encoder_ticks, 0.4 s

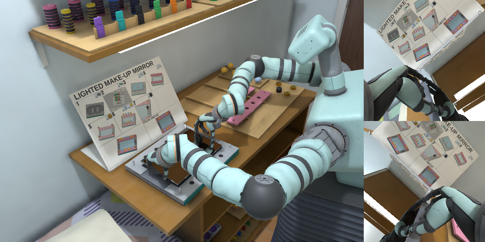R joints 117 15 -77 90 102 -127 159, 527 124 46, 8 3 -100, 96 -29 7, 34, tips 12 5 104, 17 72 105, 4 32 88. L joints 64 103 -47 111 96 -48 43, 582 377 47, 8 -7 -99, -99 14 -9, 34, tips 8 -7 104, 14 -75 105, 4 -31 89. Torso joints 94. Base. Camera 130 989 754, 41 -72 -56, -88 -47 -5
3381,2224,1170,3073,3209,599,3858,34,12,5,104,17,72,105,4,32,88,2776,3220,1516,3308,3141,1500,2536,34,8,-7,104,14,-75,105,4,-31,89,94,0,0,2048

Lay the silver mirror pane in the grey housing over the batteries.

3374,2224,1170,3075,3193,605,3858,34,19,5,105,19,72,105,5,31,89,2775,3212,1514,3312,3128,1500,2548,36,14,-5,105,16,-75,106,5,-31,88,94,0,0,2048
